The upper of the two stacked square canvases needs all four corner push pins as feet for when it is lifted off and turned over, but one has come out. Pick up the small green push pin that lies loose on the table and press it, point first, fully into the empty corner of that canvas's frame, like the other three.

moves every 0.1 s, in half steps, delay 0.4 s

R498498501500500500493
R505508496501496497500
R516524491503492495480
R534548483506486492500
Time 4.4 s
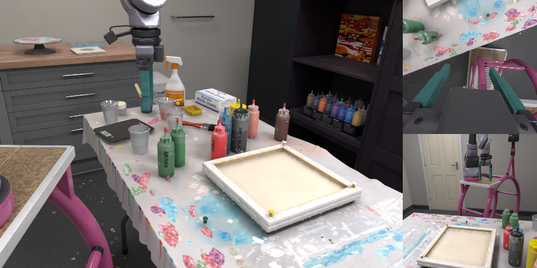C524 R468571457500600500503500400080e426443398

R551570477509480489478
R562586472510476486500
R568592470510474484488
R568592470507474483500
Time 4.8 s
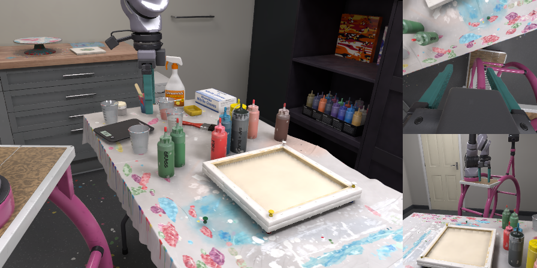C524 R471575455502600501507501400060e427443399

R567592468507476481495
R566594470507476481500
R564596469507476481500
R560598472507476481500
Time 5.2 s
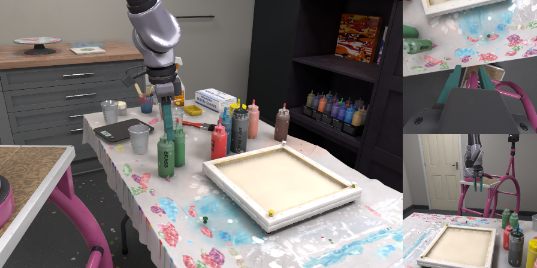C524 R484592450510599509524506403035e438448403

R557598473507476481500
R548602478506476479500
R535606485504476480500
R518594492503478482500
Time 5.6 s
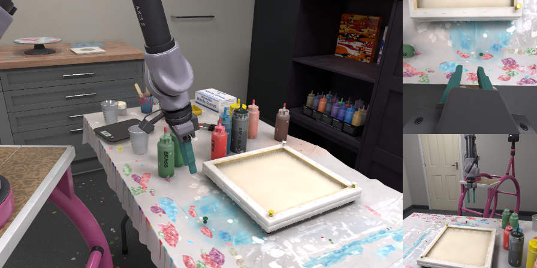C524 R497612444520597516541506409030e454459410

R509570495501484485500
R502538499503490489500
R498514501
hold
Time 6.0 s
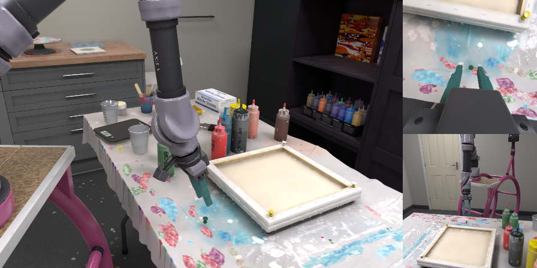C524 R506634440529593523557503418030e468477420

hold
R500498500
hold
R498500501
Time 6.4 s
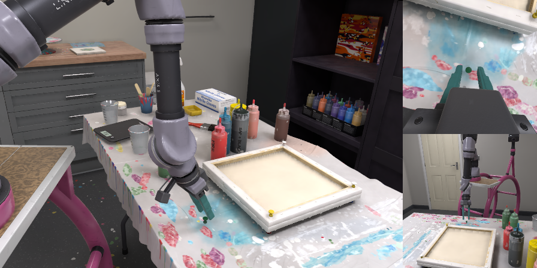C524 R507642440533591526562500421030e472488427

R496508501
R497518503
R499524503
R498522501
R497514499
hold
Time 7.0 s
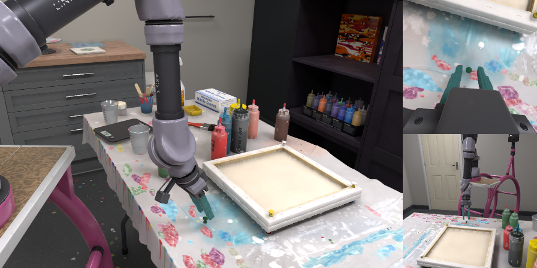C524 R507642440533591526562500421030e472489428

hold
R498498501500500500470
hold
hold
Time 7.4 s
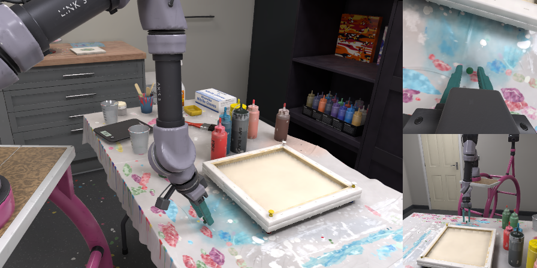C524 R507647440533591526562500421030e473493430

hold
hold
hold
hold
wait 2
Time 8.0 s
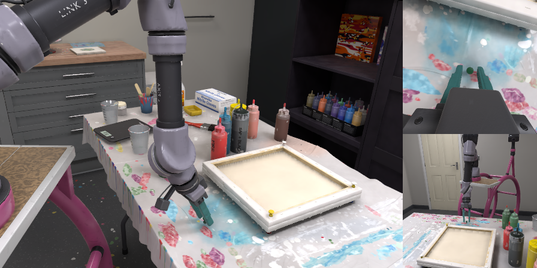C524 R507647440533591526562500421016e473493430

hold
R497496499
hold
hold
R498496501
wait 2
R499488503
R499472509
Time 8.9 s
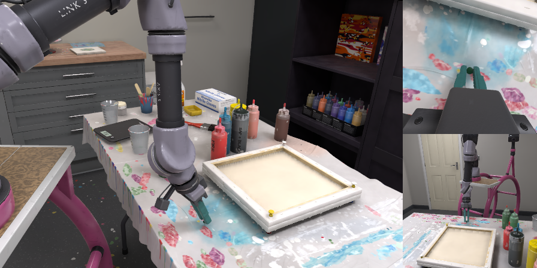C524 R507647440533591526562500421013e473493430

R500446525500498500500
R503424543500494500500
R506418563500492500500
R507428580500490500500
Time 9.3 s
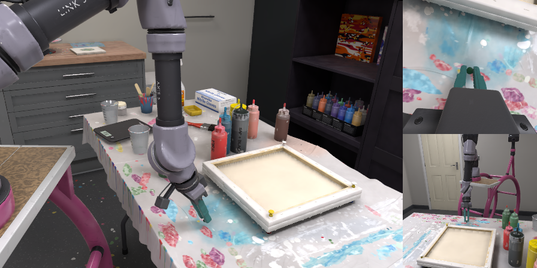C524 R507645441533591526562500421013e473492429

R508450596500490500500
R508470609500490500500
R509486613502492499500
R509494613502492499500
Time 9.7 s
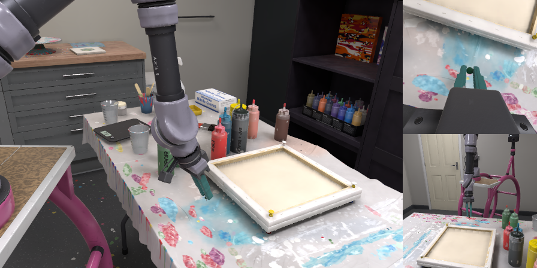C524 R507633448532591527564500423013e466481426

R509498613502492499500
R509498615502490499500
R508500611502490499500
R509504606502490499500
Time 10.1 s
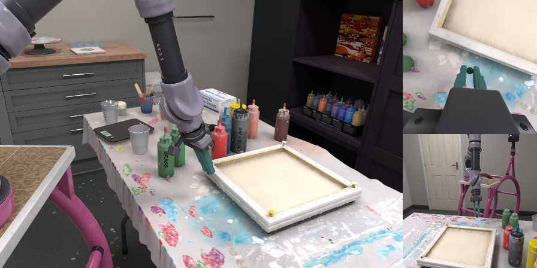C524 R510626472530591530570500428013e461478429

R506514584502492499500
R503524549502494499500
R500522521
R499510504
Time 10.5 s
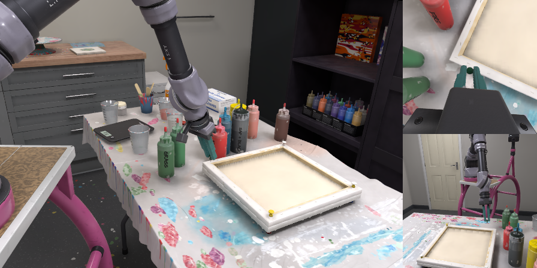C524 R512627495528590532574501433013e461485436

hold
hold
hold
hold
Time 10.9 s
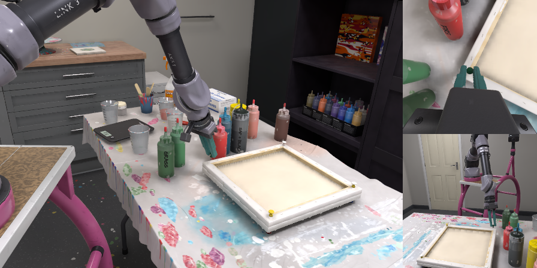C524 R513631505527590534576501436013e462493440

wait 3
R497502497
R494506496
R494508496
R495508497
hold
R498502501
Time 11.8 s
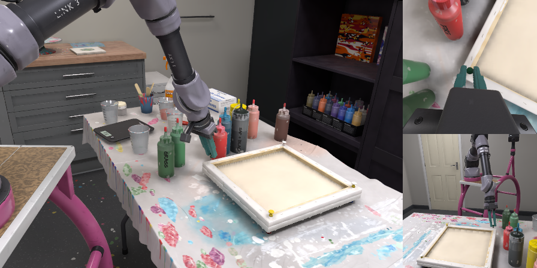C524 R513631505527590534576501436013e462493440

R500500500
R500502500
R500502500
R498502501
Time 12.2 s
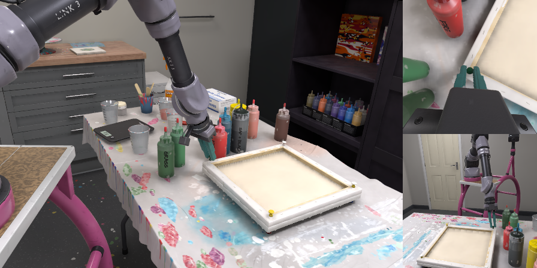C524 R512633504527590534576501435013e462494441

hold
hold
hold
R497504499
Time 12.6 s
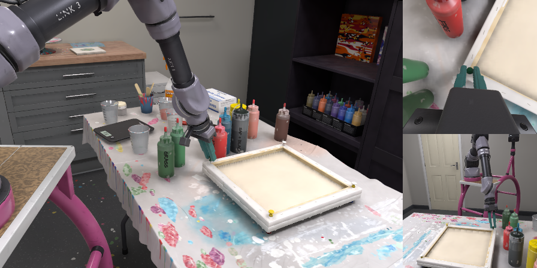C524 R512634505527590534576501435013e462495441

R497506499
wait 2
R499500496
R499494496
R497492499
hold
R498496501
R500500500
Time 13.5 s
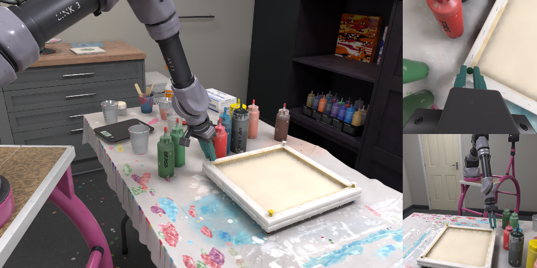C524 R512634505527590534576501436013e462495442

R498502501
R497502499
R497502499
R499502498
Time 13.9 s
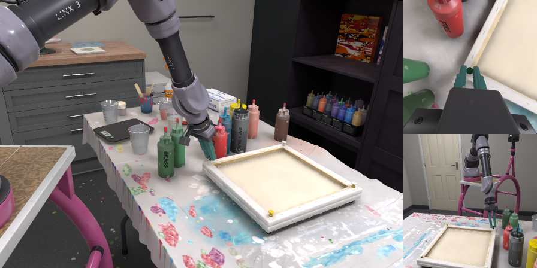C524 R512633505527590534576501435013e462494441

hold
hold
R497502499
R497504499
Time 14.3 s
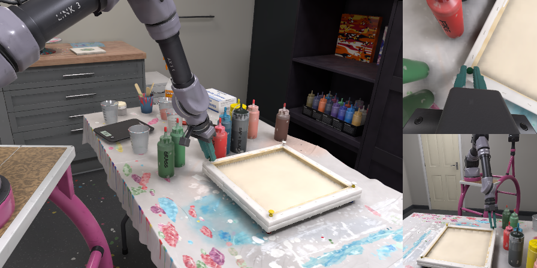C524 R512634505527590534576501435013e462495442

R497506499
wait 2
R497506499
R497508499
hold
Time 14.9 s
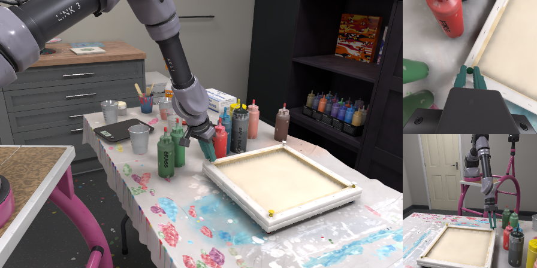C524 R512634505527590534576501435013e462495442

R497508499
hold
hold
R497504499
R497500499498500501510
R497498499498500501508
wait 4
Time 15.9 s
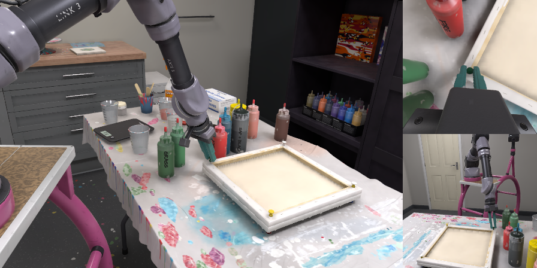C524 R512635505527590534576501435013e462496442

hold
R499498498
hold
R499492498495500504500
R497486499490500509500
R499482498483500514500e530500476
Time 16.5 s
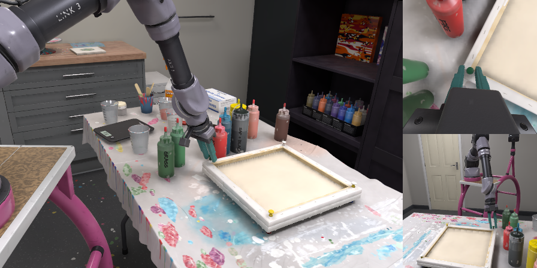C524 R512635505527590534576501435021e462496442

R499484496478500517500
R499488498474500519500
R497494499474498519500
R497498499475498521500
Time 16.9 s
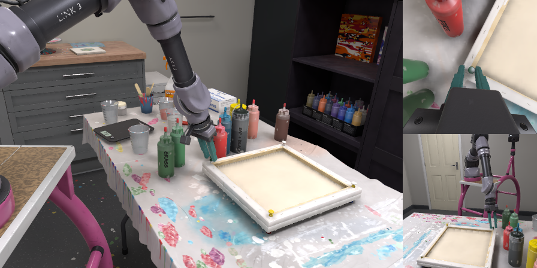C524 R512634505524592531576501435021e463495441

R497498499477500520500
R499498498480500517500
R497496499485500511500
hold
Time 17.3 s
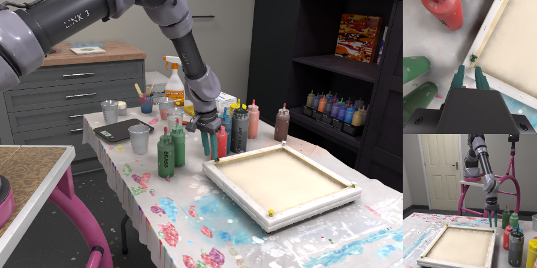C524 R512632505513598515577500436021e469499438

hold
hold
hold
R502498499497508503503
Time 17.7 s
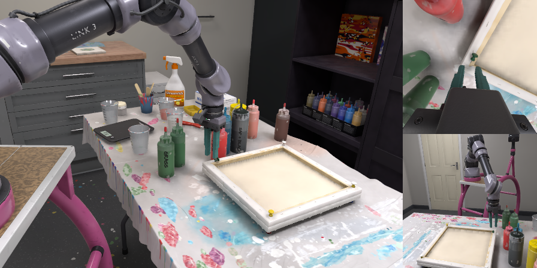C524 R512632505501600501577500436021e472507440

R505500503494516508505
R511504507491526511500
R515504508489530512507
R518508511488532514500
R516510512490532514500
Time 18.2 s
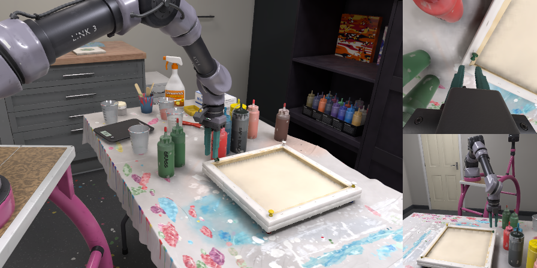C524 R512632505499600499576500435021e472508440

R511516509491528511500
R506516504492522509500
R500514500
R499510498
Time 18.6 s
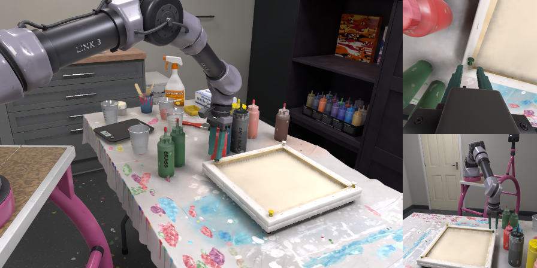C524 R515633506490599493561501421028e474519443

R497504499500500500500
R499502498
hold
hold
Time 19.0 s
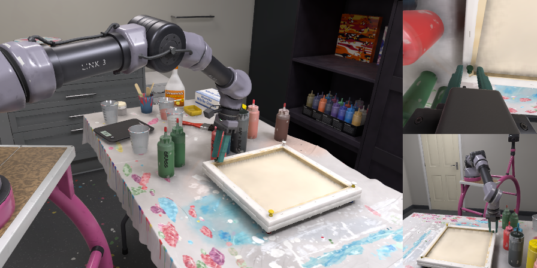C524 R517637508482598490548500412028e475532445

R499498498500500500472
hold
hold
hold
hold
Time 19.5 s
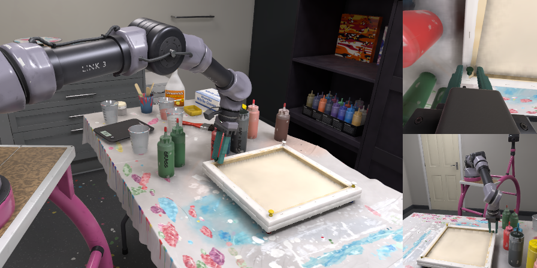C524 R517638508482598490548500412028e475533446

hold
hold
hold
R493484492
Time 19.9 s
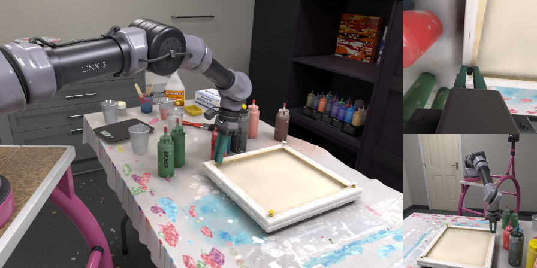C524 R517638508482598489548500412013e475534446

R488472481
R473470454502494499500
R460482429500488500500
R450492411500486500500
R447502408500486500500
R446508404500484500500
R449514405498484501500
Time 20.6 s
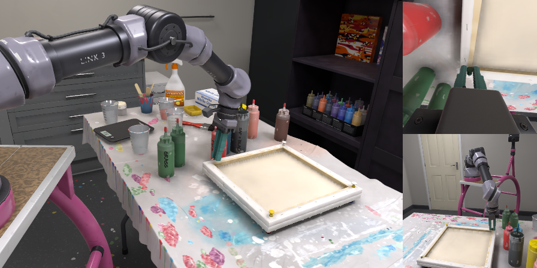C524 R515634504482598490549500413013e475524443

R450530411498484501500
R456546422498486501500
R467556443500490500500
R481556466500494500500
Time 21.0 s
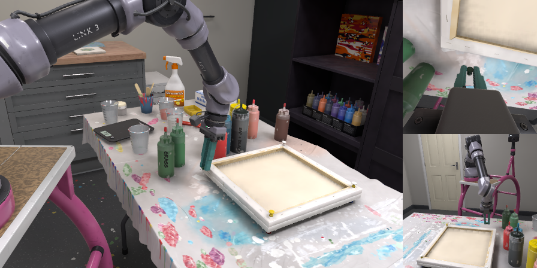C524 R505635486484598488558500419013e475505436

R488544483
R494528489
R497512497
R499504498500500500517
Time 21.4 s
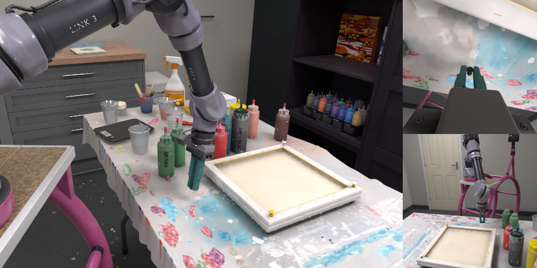C524 R497643470485598486566500425013e476501432

R498500501
hold
hold
hold
